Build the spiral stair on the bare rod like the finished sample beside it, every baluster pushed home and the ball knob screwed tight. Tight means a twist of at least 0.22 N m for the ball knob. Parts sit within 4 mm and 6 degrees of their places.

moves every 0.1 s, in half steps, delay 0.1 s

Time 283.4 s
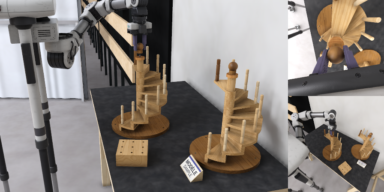C521 R494584622501600500591499542036e432545685

hold
R500506500
R500514500
R500520500
R502518499
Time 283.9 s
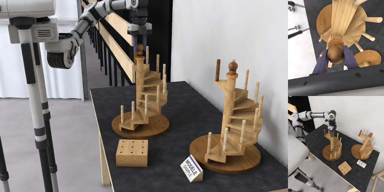C521 R494586622500600500591499542036e432546685

R502514499
R500510500500508500500
R500506500500546500500
R500504500500588500500
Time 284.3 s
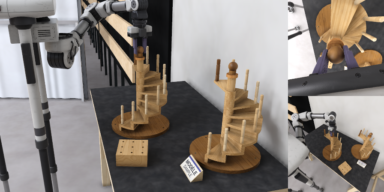C521 R494588622501600501595499532036e433548686

R500504500500614500500e538564516
R500504500500622500500
R500504500500624500500e523540507
R500504500500622500500e511520502
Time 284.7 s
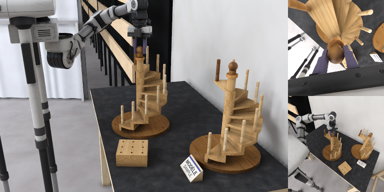C521 R494588622501600500589499454036e439558688

R500504500500622500500e503506501
R500504500500622500500e497496499
R500504500500622500500e500502500
R500504500500622500500e503504501
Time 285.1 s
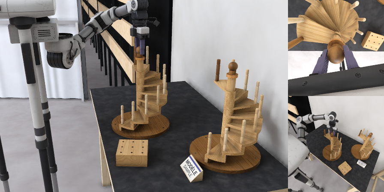C521 R494588622501600500526500404036e439558688

R500504500500622500500e498500501
R500504500500622500500e500500500
R500504500500622500500e502504499
R500504500500622500500e503504501
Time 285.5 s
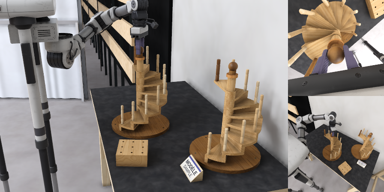C521 R494588622501600500446500416036e439559688

R500504500500622500500e500500500
R500504500500622500500e500500500
R500504500500624500500e500500500
R500504500500624500500e500500500
